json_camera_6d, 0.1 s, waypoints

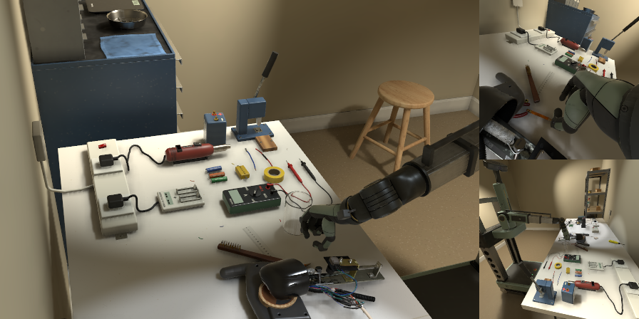R 171 202 1292, -31 87 39, -50 -50 71, 10, tips 17 29 106, 18 65 108, 6 43 74, -10 40 66. Camera 941, 5 -83 -55
{"arm": {"position": [0.171, 0.202, 1.292], "rotation": [-0.811, -0.025, -0.584, -0.496, -0.501, 0.709], "gripper": 0.010, "thumb": [0.017, 0.029, 0.106], "index": [0.018, 0.065, 0.108], "middle": [0.006, 0.043, 0.074], "ring": [-0.010, 0.040, 0.066]}}

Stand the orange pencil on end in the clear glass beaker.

{"arm": {"position": [0.169, 0.207, 1.293], "rotation": [-0.807, -0.022, -0.590, -0.502, -0.499, 0.706], "gripper": 0.010, "thumb": [0.018, 0.029, 0.106], "index": [0.018, 0.064, 0.107], "middle": [0.006, 0.043, 0.074], "ring": [-0.010, 0.040, 0.066]}}
